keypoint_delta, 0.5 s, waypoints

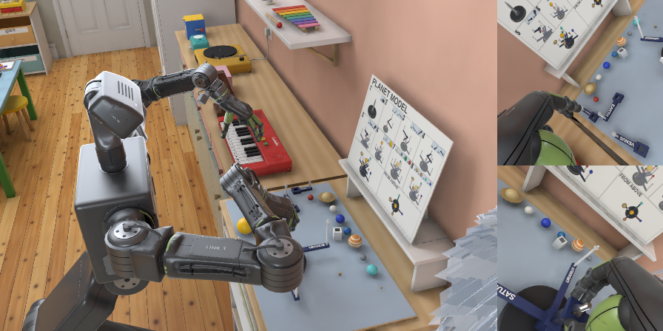R 38 882 1033, 3 100 0, 97 -3 23, 22, tips 15 28 124, 23 66 125, 6 66 125, -10 42 56, -22 42 51. L -65 777 1373, 0 100 0, -98 0 21, 96, tips 15 12 123, 24 -105 124, 6 -106 125, -10 -40 66, -22 -39 60. Base. Camera 1802, -3 54 84, 100 5 0

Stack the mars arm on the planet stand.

R500505498515500507486501500t502524492i499488497m500489495r500500500l501499501 L500500500t500500500i499500500m500500500r500500501l501500501 B500500500
